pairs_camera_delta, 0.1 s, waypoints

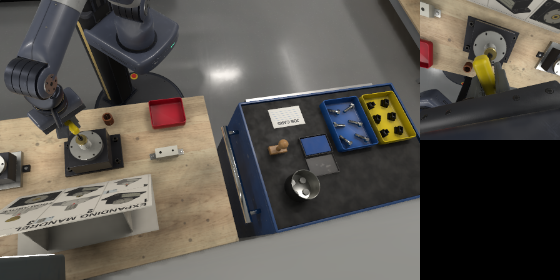R -377 -35 717, -14 37 92, -68 63 -36, 17. Base. Camera 936, 14 -37 -92

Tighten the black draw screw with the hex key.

position x=+0 y=-1 z=-1 rotation rx=-3.3 ry=+8.7 rz=+20.9 grip=-17 | base forward=+0 left=+0 turn_left=+0.0
